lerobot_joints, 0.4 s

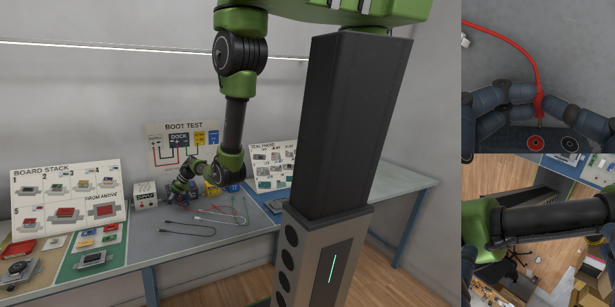R joints 62 56 129 -1 111 1, 169 -383 1563, -20 37 -91, 40 -82 -42, 126, tips 0 -75 146, 12 74 147, -12 74 147. L joints 10 1 78 -41 -73 -91, 457 352 874, 2 0 -100, 4 100 0, 4, tips 0 11 129, 12 -10 131, -12 -9 130. Torso joints 832. Base. Camera -509 480 1525, 87 -36 -35, -37 -93 2
{"right_j1.pos": 62.1, "right_j2.pos": 55.5, "right_j3.pos": 129.2, "right_j4.pos": -1.1, "right_j5.pos": 110.5, "right_j6.pos": 1.1, "right_grip.pos": 100, "right_thumb_x.pos": 0.0, "right_thumb_y.pos": -74.9, "right_thumb_z.pos": 145.6, "right_index_x.pos": 11.5, "right_index_y.pos": 73.7, "right_index_z.pos": 146.7, "right_middle_x.pos": -11.5, "right_middle_y.pos": 73.7, "right_middle_z.pos": 146.7, "left_j1.pos": 9.6, "left_j2.pos": 1.1, "left_j3.pos": 77.9, "left_j4.pos": -40.7, "left_j5.pos": -73.3, "left_j6.pos": -91.3, "left_grip.pos": 3, "left_thumb_x.pos": 0.0, "left_thumb_y.pos": 11.5, "left_thumb_z.pos": 128.8, "left_index_x.pos": 11.5, "left_index_y.pos": -9.9, "left_index_z.pos": 130.9, "left_middle_x.pos": -11.5, "left_middle_y.pos": -9.0, "left_middle_z.pos": 130.3, "t1.pos": 831.7, "forward.pos": 0.0, "left.pos": 0.0, "turn_left.pos": 0.0}

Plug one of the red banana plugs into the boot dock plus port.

{"right_j1.pos": 62.1, "right_j2.pos": 55.5, "right_j3.pos": 129.2, "right_j4.pos": -1.2, "right_j5.pos": 110.5, "right_j6.pos": 1.1, "right_grip.pos": 100, "right_thumb_x.pos": 0.0, "right_thumb_y.pos": -74.8, "right_thumb_z.pos": 145.6, "right_index_x.pos": 11.5, "right_index_y.pos": 73.6, "right_index_z.pos": 146.8, "right_middle_x.pos": -11.5, "right_middle_y.pos": 73.6, "right_middle_z.pos": 146.8, "left_j1.pos": 9.4, "left_j2.pos": 2.4, "left_j3.pos": 76.3, "left_j4.pos": -40.8, "left_j5.pos": -71.7, "left_j6.pos": -92.8, "left_grip.pos": 0, "left_thumb_x.pos": 0.0, "left_thumb_y.pos": 1.4, "left_thumb_z.pos": 122.8, "left_index_x.pos": 11.5, "left_index_y.pos": 0.1, "left_index_z.pos": 124.8, "left_middle_x.pos": -11.5, "left_middle_y.pos": -1.0, "left_middle_z.pos": 126.4, "t1.pos": 831.7, "forward.pos": -0.1, "left.pos": 0.1, "turn_left.pos": 0.0}
